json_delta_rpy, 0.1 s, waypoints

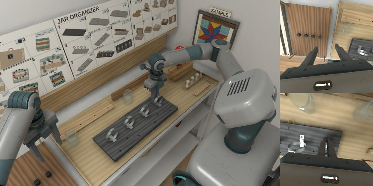R 550 -230 56, 0 0 -100, 0 -100 0, 8. L 564 355 185, 0 0 -100, 26 -97 0, 77. Base. Camera 13 413 887, 52 -51 -68, -70 -71 0

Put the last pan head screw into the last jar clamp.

{"right": {"position": {"x": -0.1, "y": 0.1, "z": -0.7}, "rotation": {"roll": 0.1, "pitch": -0.6, "yaw": -0.2}, "grip": 0.17}, "left": {"position": {"x": 0.3, "y": -0.8, "z": 0.2}, "rotation": {"roll": -0.1, "pitch": 0.5, "yaw": -0.5}}}
